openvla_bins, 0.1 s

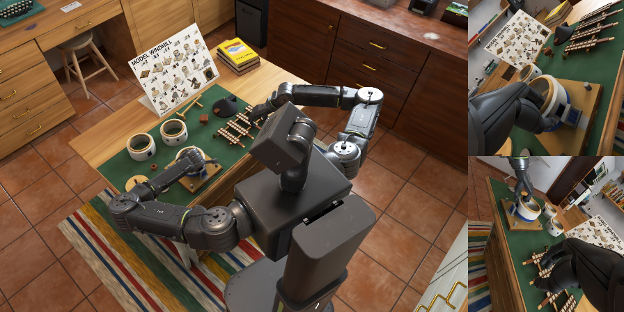R 104 -128 1430, 3 60 80, -99 -11 13, 23, tips 12 21 105, 20 57 106, 5 58 106, -8 34 55, -18 33 49. L -157 49 1397, 1 62 79, 30 75 -59, 4, tips 13 -28 104, 17 -46 106, 3 -44 105, -11 -46 102, -23 -59 92. Base. Camera 1226, -3 -60 -80

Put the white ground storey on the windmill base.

128 128 128 128 128 128 74 128 128 128 128 128 128 128 128 128 128 128 128 128 128 128 128 128 128 128 128 128 0 128 128 128 128 128 128 128 128 128 128 128 128 128 128 128 128 128 128
